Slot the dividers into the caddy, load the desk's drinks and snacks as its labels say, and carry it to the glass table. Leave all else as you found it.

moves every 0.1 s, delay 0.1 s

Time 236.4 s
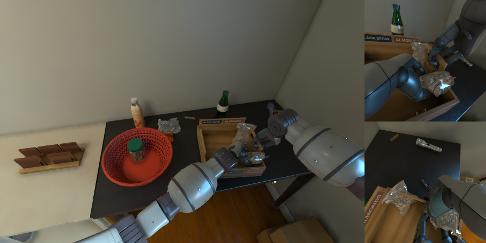C544 R592671388448580530585553507000t520555650i527567653m506562650e640608261 L587687371567574498496500400026t522467654i530410654m506430656e457656277 E512544

Rm501497499 Lt503463487i499520495m501510493
Lt503463485i499520494m501514493
hold
Rm500496499 Lt501471488m501514494
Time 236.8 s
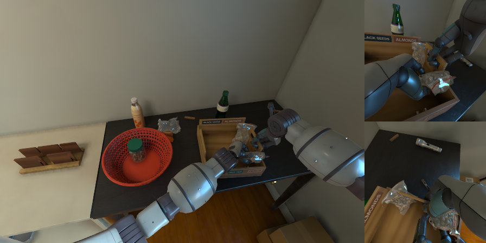C544 R592671388448580530585553507000t520555650i527567653m507562651e640608261 L587687371567574497496500400009t525453651i529417653m505429655e457656277 E512544

hold
Rt505527487 Lt500475489i500516495m502514494
Ri502481492m500496498 Li500517495m502515493
hold
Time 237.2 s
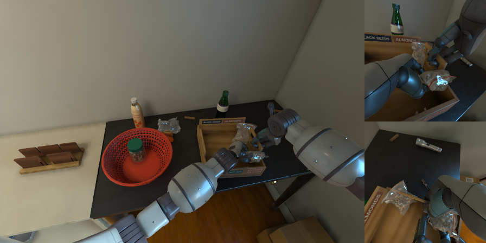C544 R592671388448580530585553507000t520555650i527567653m506562651e640608261 L587687371567574497496500400003t528448650i529418653m506429655e456656277 E512544

Lm501515493
L500501500t498476490
hold
Ri496482492 Lm500515494
Lt497476489i500518494
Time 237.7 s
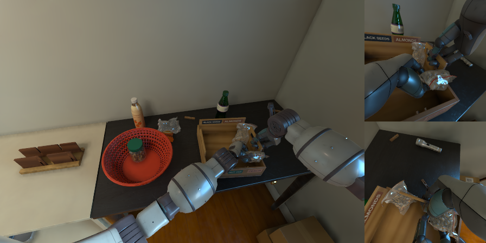C544 R592671388448580530585553507000t521556650i532565653m506562651e640608261 L587687371567574497496500400003t529448650i529418653m506430655e456656277 E512544

Ri498481491 Lm501516493
Rt506527487 Li500519494
hold
Lt497475489
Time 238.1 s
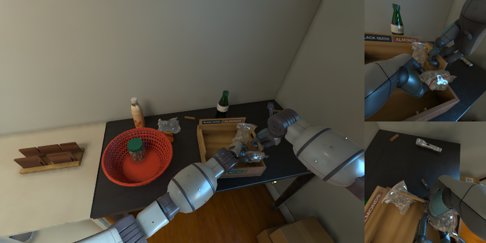C544 R592671388448580530585553507000t520555650i530566653m506562651e640608261 L587687371567574497496500400002t529447650i530418653m505432655e456656277 E512544

hold
hold
Lt497475488m502515493
hold
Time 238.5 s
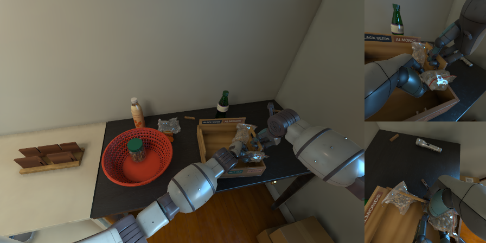C544 R592671388448580530585552507000t521556650i530566653m506562651e640608261 L587687371567574498496500400001t529447651i530419653m505432655e457656277 E512544

hold
Lt497475488
hold
Rm501496498
Lm502515492
hold
Rm500496498
hold
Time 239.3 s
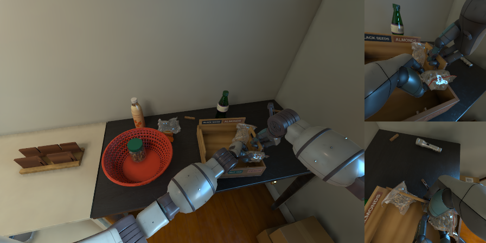C544 R592671388448580530585553507000t521555650i530566653m507562651e640608261 L587687371567574498496500400001t530447650i530419653m506432656e457656277 E512544

R501505500 Li499519494
R501508500
R501511500
R501514500
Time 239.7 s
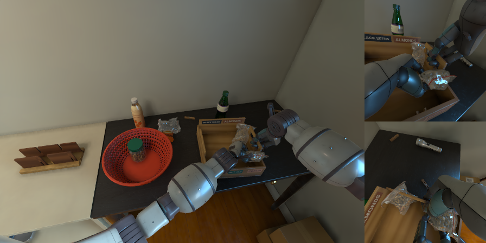C544 R592672389448580530585552508000t521555651i530566653m507560650e640608261 L587687371567574498496501400000t530446650i529419653m506432656e457656277 E512544

R501516500
R500518500
R500519500 L499501501
L497501501
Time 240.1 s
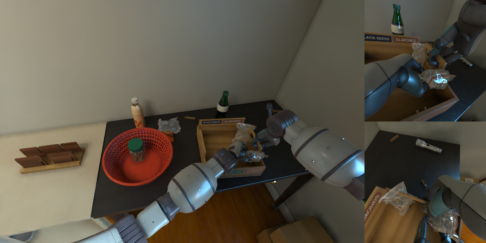C544 R593673389450581530586551508000t521553651i530565653m507557649e639609262 L587687372567574498496501400000t531445649i529418654m506432656e457656278 E512544

L496500502i500520494
R499517500m500501501 L495500502
L494499502
L493499502
